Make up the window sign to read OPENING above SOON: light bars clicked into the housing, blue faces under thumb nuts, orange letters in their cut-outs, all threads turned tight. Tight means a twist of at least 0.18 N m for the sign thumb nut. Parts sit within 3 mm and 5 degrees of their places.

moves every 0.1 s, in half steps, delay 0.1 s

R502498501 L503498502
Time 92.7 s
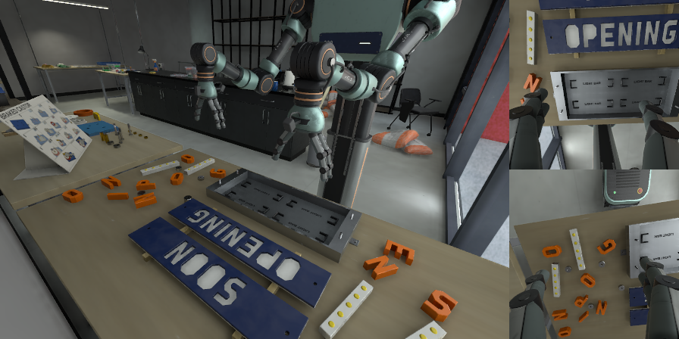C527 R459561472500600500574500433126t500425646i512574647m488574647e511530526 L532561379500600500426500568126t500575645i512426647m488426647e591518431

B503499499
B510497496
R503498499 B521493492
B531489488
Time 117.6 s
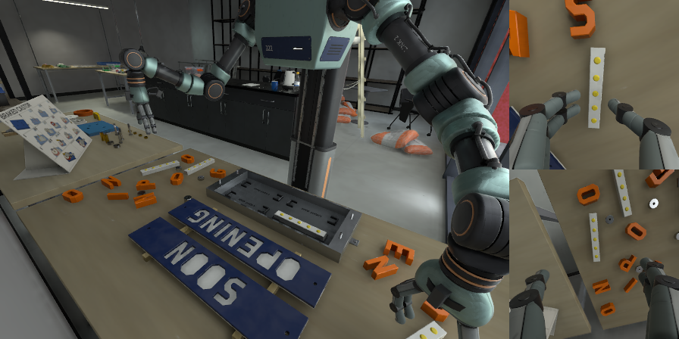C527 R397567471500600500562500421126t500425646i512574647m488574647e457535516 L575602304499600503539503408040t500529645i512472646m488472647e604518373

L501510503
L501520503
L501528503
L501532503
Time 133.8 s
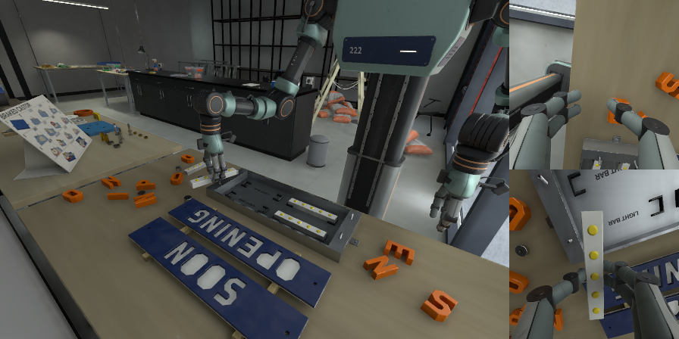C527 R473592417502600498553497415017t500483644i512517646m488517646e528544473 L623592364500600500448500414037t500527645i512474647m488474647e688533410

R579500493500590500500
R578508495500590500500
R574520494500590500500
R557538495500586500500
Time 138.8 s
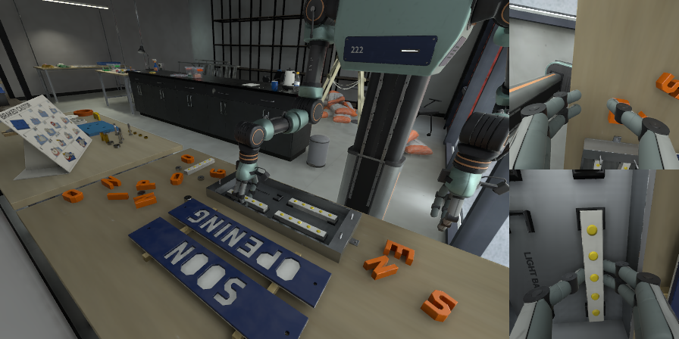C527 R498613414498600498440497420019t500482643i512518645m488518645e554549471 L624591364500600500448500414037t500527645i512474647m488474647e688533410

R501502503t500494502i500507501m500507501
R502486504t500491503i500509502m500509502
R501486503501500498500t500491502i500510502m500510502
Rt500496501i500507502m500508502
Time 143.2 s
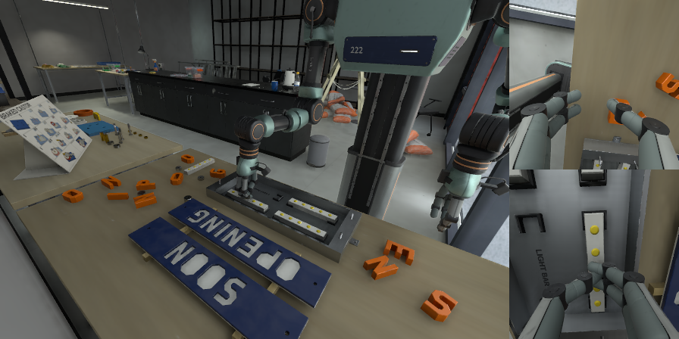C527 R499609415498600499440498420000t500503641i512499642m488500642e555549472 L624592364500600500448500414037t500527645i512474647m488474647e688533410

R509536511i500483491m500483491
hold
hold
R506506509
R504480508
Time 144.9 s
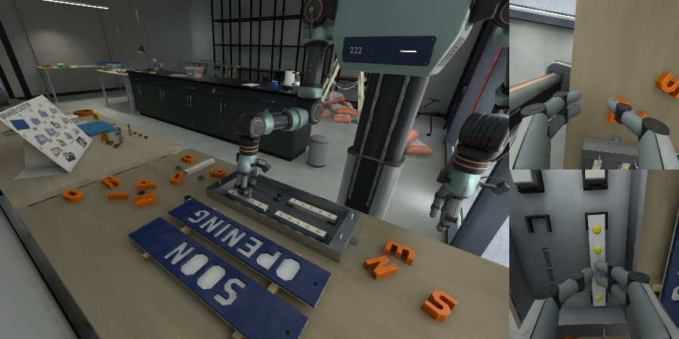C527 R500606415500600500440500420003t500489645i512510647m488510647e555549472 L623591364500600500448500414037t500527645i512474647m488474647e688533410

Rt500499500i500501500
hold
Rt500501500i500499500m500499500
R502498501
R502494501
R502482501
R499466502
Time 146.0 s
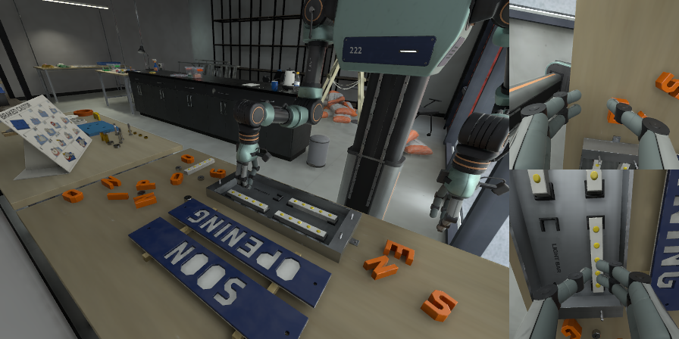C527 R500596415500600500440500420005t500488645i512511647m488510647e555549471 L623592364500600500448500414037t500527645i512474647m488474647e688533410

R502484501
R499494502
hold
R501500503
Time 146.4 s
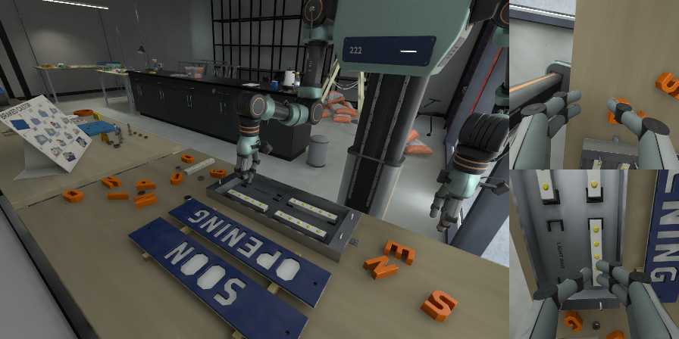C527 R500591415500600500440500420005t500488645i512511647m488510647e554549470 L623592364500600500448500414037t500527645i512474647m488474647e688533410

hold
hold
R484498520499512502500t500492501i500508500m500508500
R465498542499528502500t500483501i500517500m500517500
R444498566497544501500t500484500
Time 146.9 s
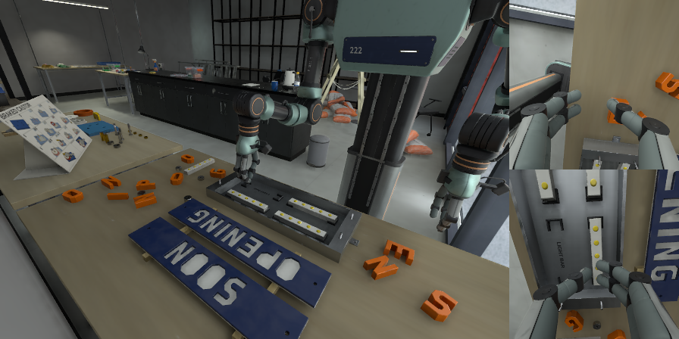C527 R498591417500600500438500422008t500487645i512512647m488512647e553549472 L623592364500600500448500414037t500527645i512474647m488474647e688533410

R428500586497556501500
R420500594497560501500
R422498595500560500500
R423498593500562500500
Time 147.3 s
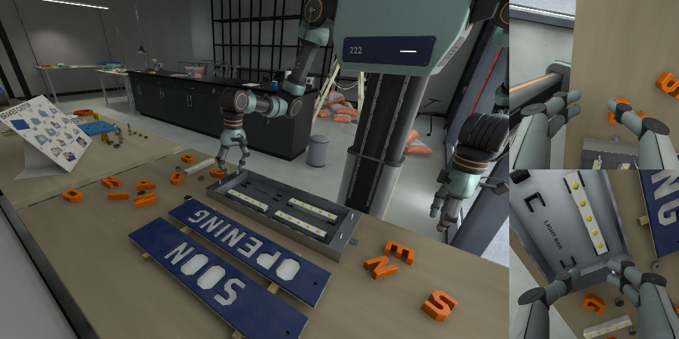C527 R482591436499600499410499456039t500471645i512527647m488527647e531542499 L623591364500600500448500414037t500527645i512474647m488474647e688533410

R425498590499562502500
R423498593499562502500
R422498595499562502500
R423502593501562503500
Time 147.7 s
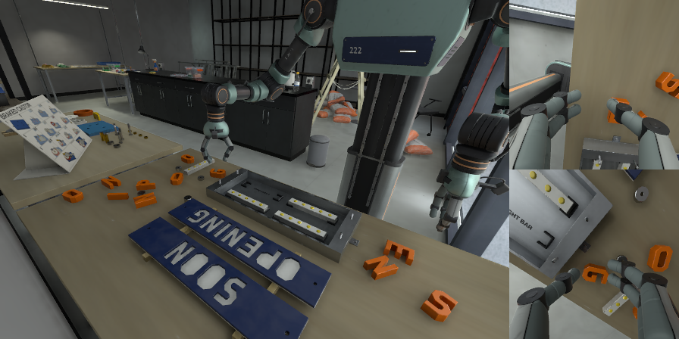C527 R467591453498600500400498494039t500471645i512527647m488527647e520531514 L623592364500600500448500414037t500527645i512474647m488474647e688533410

R424508591501560503500
R432524580501558503500
R442540569501554503500
R463544545502540501500
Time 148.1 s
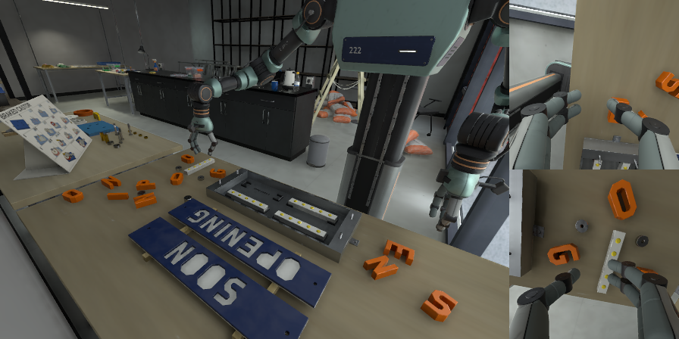C527 R451594473497600501408497539039t500471645i512528647m488527647e512519522 L623591364500600500448500414037t500527645i512474647m488474647e688533410

R483536522502526501500
R494518508
hold
R503498499500500500500
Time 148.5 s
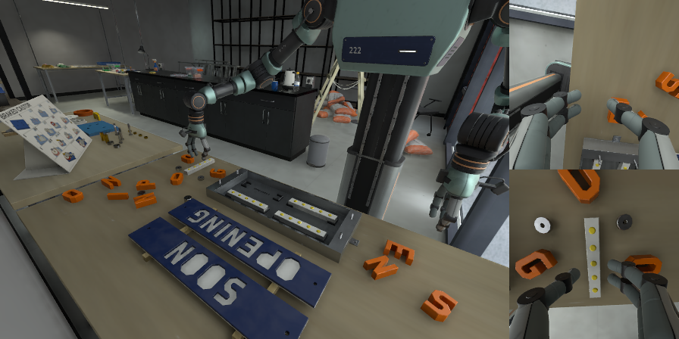C527 R445602480498600502419497558039t500471645i512528647m488527647e512521518 L623591364500600500448500414037t500527645i512474647m488474647e688533410

hold
hold
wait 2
R503496499
R504496498
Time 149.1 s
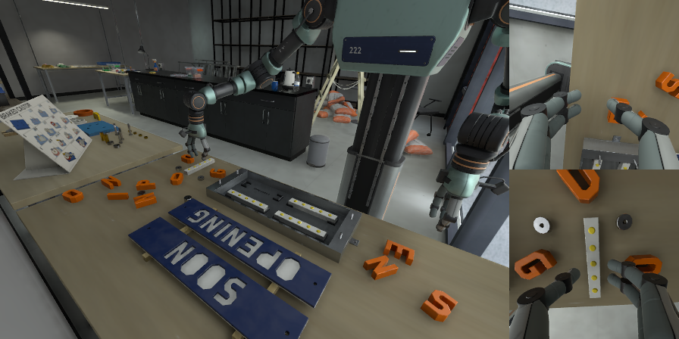C527 R445602479498600502419497558039t500471645i512528647m488527647e512522518 L623591364500600500448500414037t500527645i512474647m488474647e688533410

hold
hold
hold
R500506500499500502500
R502514501
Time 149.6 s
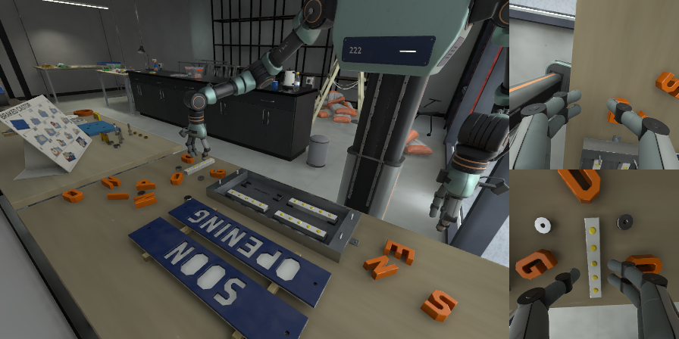C527 R445602479498600502419497558039t500471645i512528647m488527647e512522518 L623591364500600500448500414037t500527645i512474647m488474647e688533410

R502524501
R502532501
R502534501
R503532502
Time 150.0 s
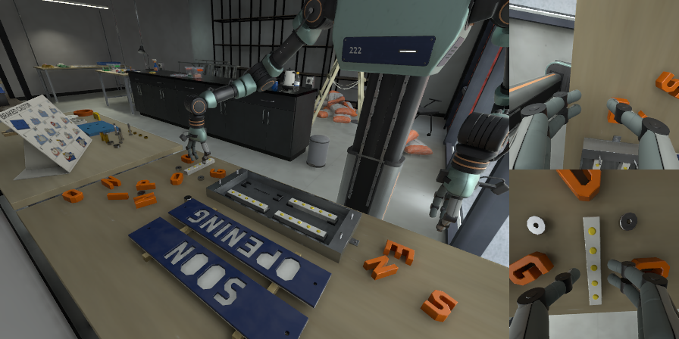C527 R445608479497600502419497558039t500471645i512528647m488527647e513525514 L623591364500600500448500414037t500527645i512474647m488474647e688533410

R502522501
R502514501
R502506501
hold
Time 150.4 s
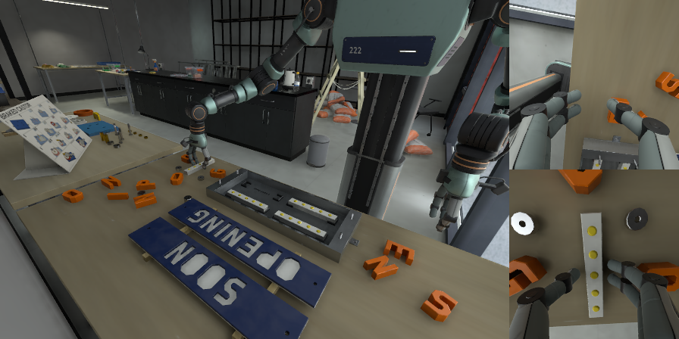C527 R445613480497600502419497558039t500471645i512528647m488527647e514527512 L623591364500600500448500414037t500527645i512474647m488474647e688533410

hold
R503498499500502500500t500504500i500495499m500495499
Rt500505500i500494499m500494499
R502496501t500505500m500494500
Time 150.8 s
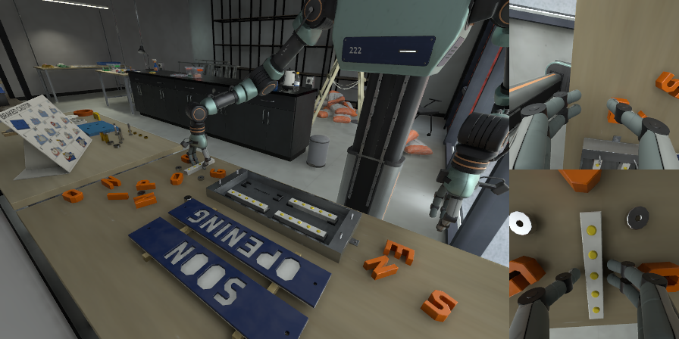C527 R445613480497600502419497559035t500473645i512525647m488525647e514527512 L623591364500600500448500414037t500527645i512474647m488474647e688533410

R502496501t500505500i500495500m500495500
Rt500505500i500496500m500495500
Rt500505500i500496500m500495500
R503498499t500505500i500496500m500495500
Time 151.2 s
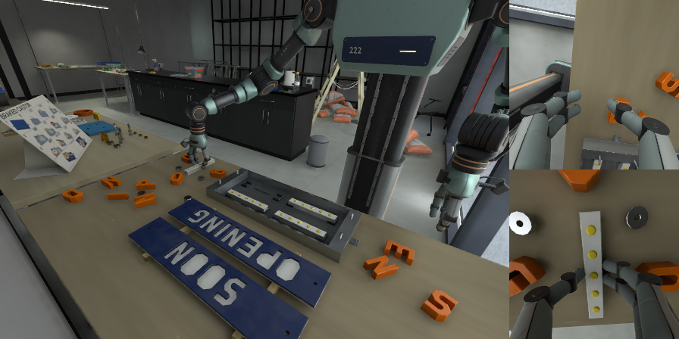C527 R445613480497600502419497559023t500479645i512520646m488519647e514527512 L623591364500600500448500414037t500527645i512474647m488474647e688533410

Rt500499500i500496500m500500499
Rt500506498i500496499m500495498
Rt500519492i500487495m500485494
Rt500531484i500479490m500477490
R502494501t500532482i500476489m500475489
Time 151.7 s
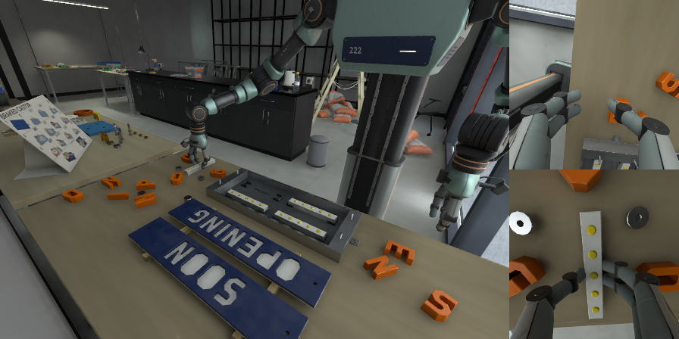C527 R445613480497600502419497559019t500481645i512517646m488517646e514527512 L623592364500600500448500414037t500527645i512474647m488474647e688533410

R503472499m500474488
R504442498499496502500
R518412491499474502500i500476489
R537398477500450500500
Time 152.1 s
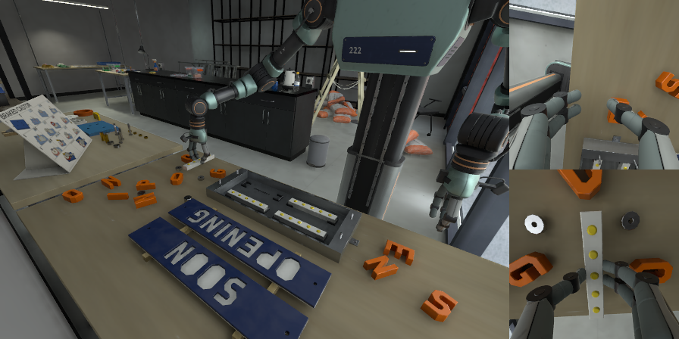C527 R445605479496600501417496556017t500483644i512517646m488517646e513524516 L623592364500600500448500414037t500527645i512474647m488474647e688533410

R570422453501440498500
R596458436501438498500
R608482425500436500500
R609494424500438500500
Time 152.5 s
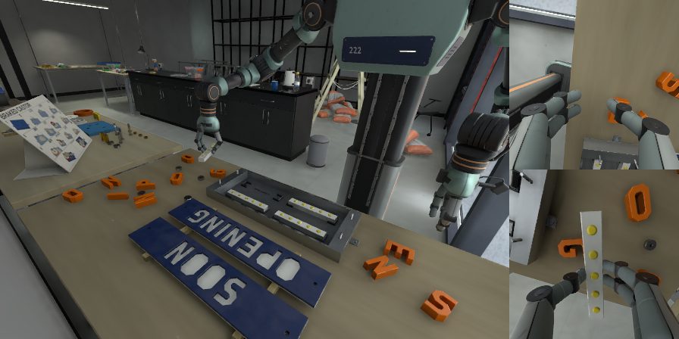C527 R461591469496600501401496515017t500483644i512517646m488517646e513515527 L623591364500600500448500414037t500527645i512474647m488474647e688533410

R608498425501440498500
R605498426501440498500
R605498426498438499500
R605500426498440499500
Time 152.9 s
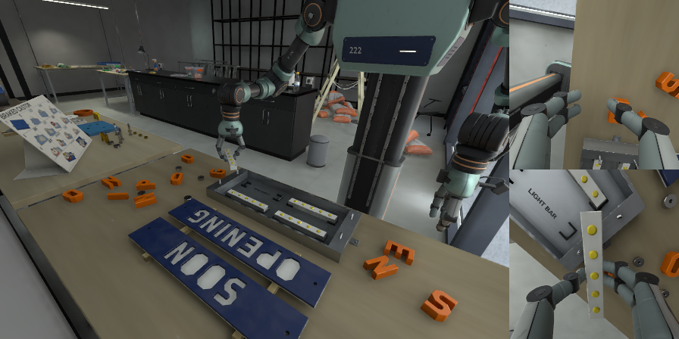C527 R484591452496600499405496469017t500483644i512517646m488517646e527530521 L623591364500600500448500414037t500527645i512474647m488474647e688533410

R604502428500440500500
R599506431500444500500
R581530444501450498500
R567560454501456498500
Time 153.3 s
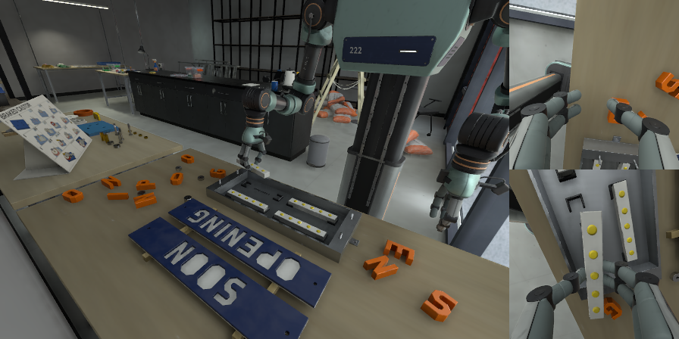C527 R505593437497600497427496432017t500483644i512517646m488517646e553546502 L623592364500600500448500414037t500527645i512474647m488474647e688533410

R538566475500472500500
R513552492
R500530500
R498510503500500500500
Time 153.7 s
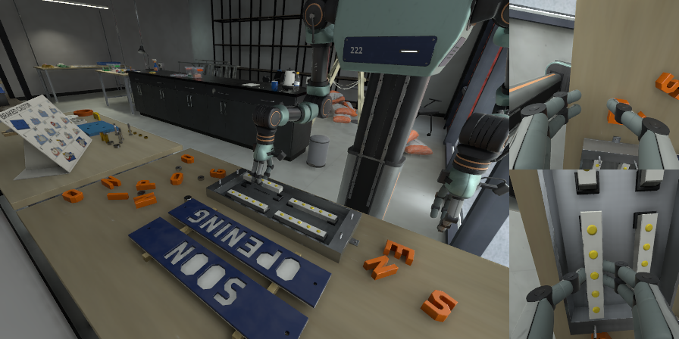C527 R513605432498600497439497421017t500483644i512517646m488517646e569548490 L623592364500600500448500414037t500527645i512474647m488474647e688533410

hold
hold
R502510501499498502500
R501524503
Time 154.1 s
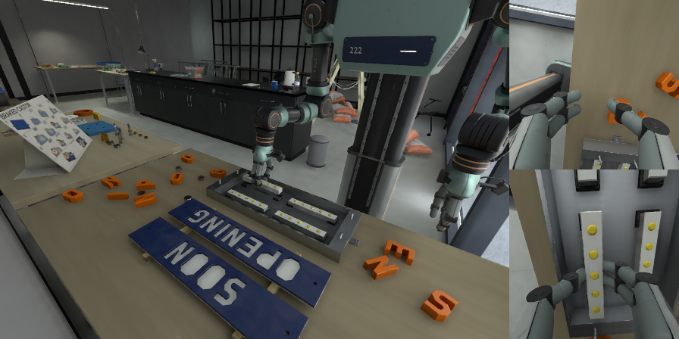C527 R512606432498600497439496421017t500483644i512517646m488517646e569548490 L623592364500600500448500414037t500527645i512474647m488474647e688533410

R501526503
R501524503t500530484i500475488
R500526500
R502528501
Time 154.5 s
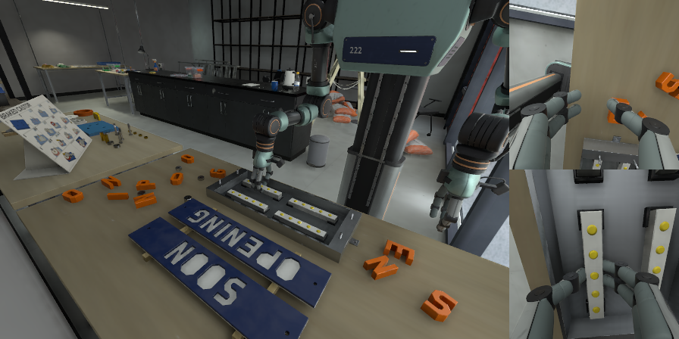C527 R512612432498600497440496420017t500482644i512517646m488517646e569547491 L623591364500600500448500414037t500527645i512474647m488474647e688533410

R502522501
Rt500531483i500477490m500475489
hold
hold
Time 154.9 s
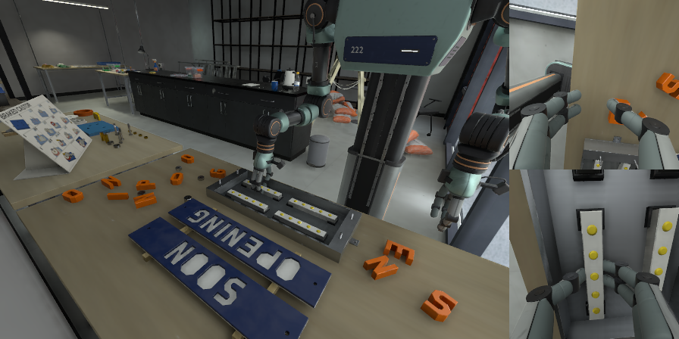C527 R512612432497600496440495420017t500483644i512517645m488517646e569547491 L624592364500600500448500414037t500527645i512474647m488474647e688533410

R502526501
R502530501
R501530503
R500528500499500497500
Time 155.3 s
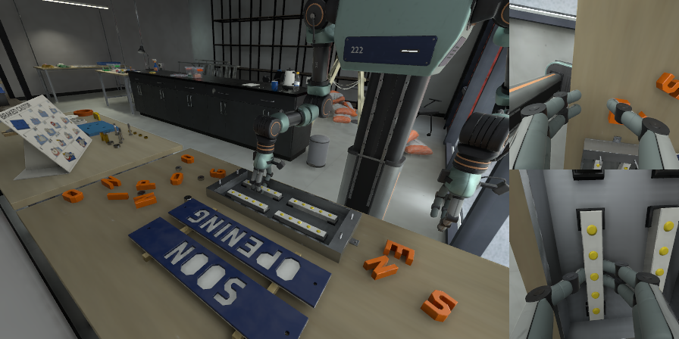C527 R512613432496600496440495420017t500483644i512517645m488517645e569547491 L624592364500600500448500414037t500527645i512474647m488474647e688533410

hold
hold
R500514500502500497500t500523489i500482493m500481493
R500504500t500508497i500494498m500493498
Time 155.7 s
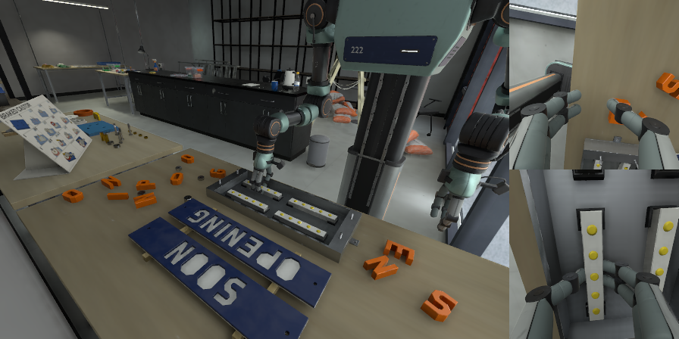C527 R512613432497600495440494420017t500483644i512517645m488517645e569547491 L624592364500600500448500414037t500527645i512474647m488474647e688533410

R500502500504500498500t500499500i500501500m500501500
R502500501t500498500i500502500m500502500
R502498501501500498500t500498500i500503500m500503500
R502492501501500498500t500497500i500504500m500504500
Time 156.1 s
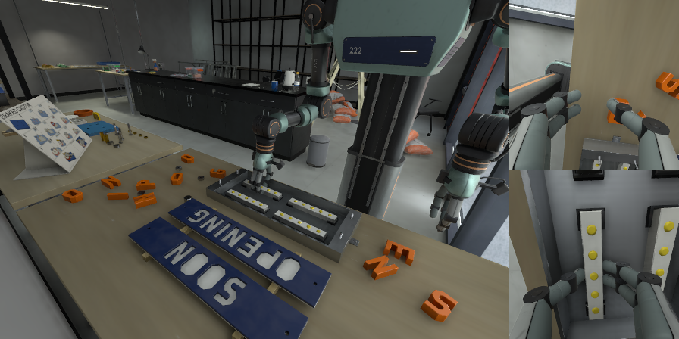C527 R512613432498600497440497420022t500480644i512519645m488519646e569548490 L623592364500600500448500414037t500527645i512474647m488474647e688534410

R500480500t500494501i500505501m500506501
R500466500501500498500i500505501
R500450500
R500438500503500499500m500502500
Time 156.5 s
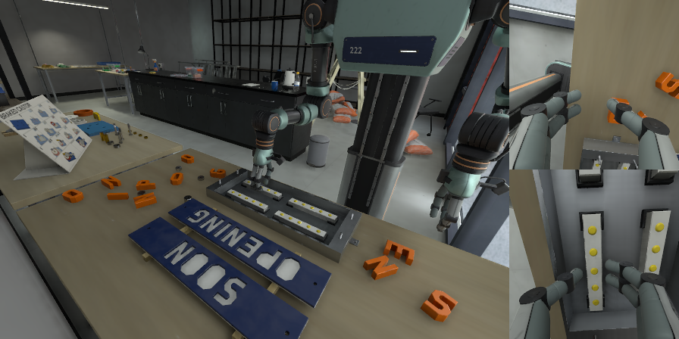C527 R512606432499600498440498420034t500474645i512525646m488525647e568548490 L623591364500600500448500414037t500527645i512474647m488474647e688533410

R500434500
R500438500t500499500i500501500
R500452500501500498500
R502472501
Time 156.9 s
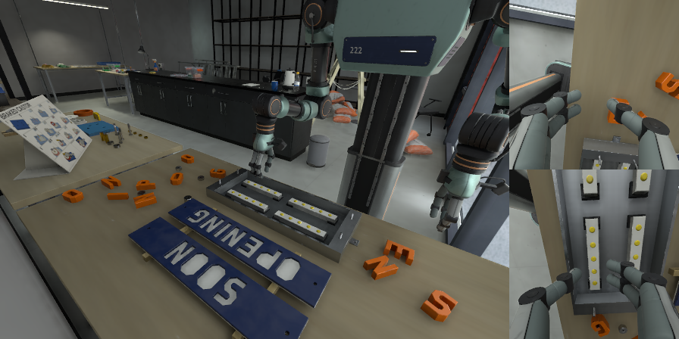C527 R512594432499600499440499420035t500473645i512526646m488526647e568548488 L623591364500600500448500414037t500527645i512474647m488474647e688533410

R500486500
hold
hold
R501500503
B501499500
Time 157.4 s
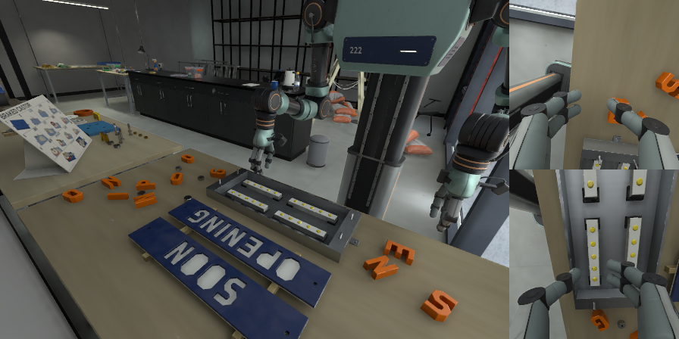C527 R512591432500600500440500420036t500473645i512526646m488526647e567548488 L623592364500600500448500414037t500527645i512474647m488474647e688533410

B504493503
B509482508
B516469513
B522458517
